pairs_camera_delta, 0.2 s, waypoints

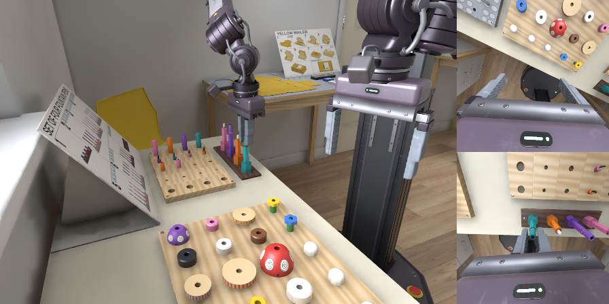R 48 -36 817, 4 91 41, -48 -35 81, 19. L 213 7 462, 4 91 42, -69 -28 67, 110. Camera 1133, -3 -91 -42

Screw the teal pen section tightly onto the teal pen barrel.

R: position x=+0 y=+0 z=-1 rotation rx=-1.1 ry=-26.1 rz=-11.6 | L: position x=+0 y=+0 z=+0
